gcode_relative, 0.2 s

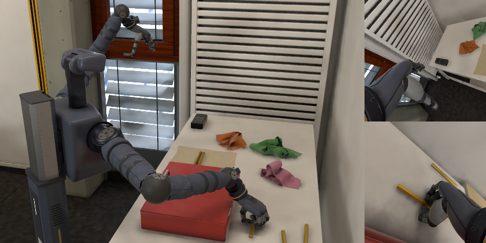R 424 -631 796, 0 0 -100, 61 -79 0, 8, tips 17 28 107, 18 61 108, 6 43 74, -10 40 66, -22 39 60. L 542 281 1271, 0 0 -100, -100 0 0, 96, tips 15 12 123, 21 -106 124, 4 -106 125, -13 -107 122, -28 -104 102. Base. Camera -597 -1512 1747, 57 73 -38, 79 -61 0

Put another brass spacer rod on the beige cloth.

T1 G91 G1 X0.0 Y0.0 Z0.0 A0.0 B0.0 C0.0 S7.8
T1 M100 (index) -0.2 -3.6 -0.6
